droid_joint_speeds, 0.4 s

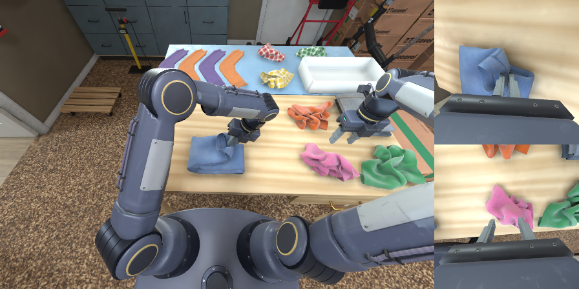R joints 17 8 -7 98 -19 67 -17, 386 -413 953, 0 0 -100, 0 -100 0, 51. L joints -35 59 13 80 -41 80 65, 429 -47 847, 1 39 -92, 0 -92 -39, 8. Torso joints 438. Base. Camera 42 0 1438, 54 2 -84, 3 -100 0

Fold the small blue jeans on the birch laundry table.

[0.00, 0.00, 0.00, 0.00, 0.00, 0.00, 0.00, 0.54, 0.20, -0.19, 0.13, 0.21, 0.05, -0.28, -0.03, 0.55, 0.000, 0.000, 0.000, 0.000]
